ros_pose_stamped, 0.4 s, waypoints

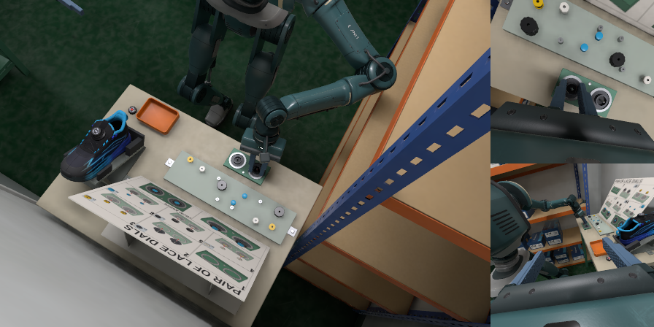R 325 -237 247, 6 97 -22, 100 -6 2, 110. L 460 344 32, 40 8 -91, 19 -98 0, 22. Base. Camera 778 473 1015, -30 -16 -94, -50 87 1
right_pose: {position: {x: 0.3246, y: -0.2367, z: 0.2468}, orientation: {x: -0.564, y: -0.540, z: -0.460, w: 0.422}}
right_gripper: {position: 0.1100}
left_pose: {position: {x: 0.4604, y: 0.3435, z: 0.0317}, orientation: {x: -0.973, y: -0.095, z: -0.210, w: 0.021}}
left_gripper: {position: 0.0221}
base: {forward: 0.0000, left: 0.0000, turn_left: 0.000}

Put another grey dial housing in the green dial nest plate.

left_pose: {position: {x: 0.4604, y: 0.3435, z: 0.0287}, orientation: {x: -0.973, y: -0.095, z: -0.210, w: 0.021}}
left_gripper: {position: 0.0163}
base: {forward: 0.0000, left: 0.0002, turn_left: 0.000}
